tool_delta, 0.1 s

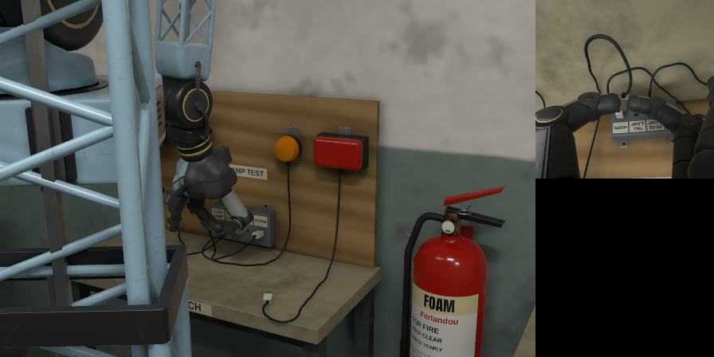R -91 428 1179, 21 94 28, -75 -3 66, 7, tips 0 -17 158, 30 111 167, 0 13 160, -30 112 168. Camera 501, -1 27 96, 100 2 0

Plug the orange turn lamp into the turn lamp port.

R489548505498502491493t500508495i500497502m500487493r500504496
